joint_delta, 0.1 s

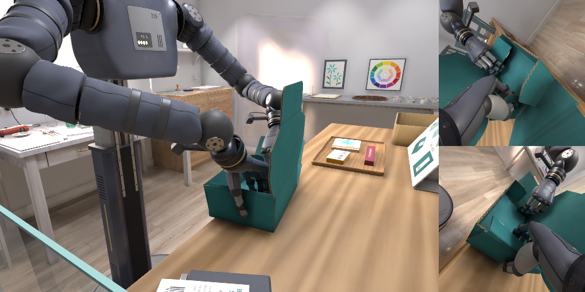R joints 55 40 -84 87 93 -41 -67, 504 -100 890, 22 4 -98, -10 99 1, 63, tips 15 14 124, 21 91 126, 5 94 125, -13 91 121, -27 90 109. L joints 30 37 -54 97 62 -49 -55, 493 96 890, 32 0 -95, -4 100 -1, 0, tips 18 -44 121, 21 -56 126, 5 -52 124, -12 -48 120, -28 -51 110. Torso joints 834. Base. Camera 755 -585 1195, -54 79 -29, 83 56 -2

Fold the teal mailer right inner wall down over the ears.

R493495500478507496487484t501506500i500497500m499496500r500495501l500500500 L501493494482507497492500t502469481i499523489m500509496r500501500l500499500 T499 B500500500
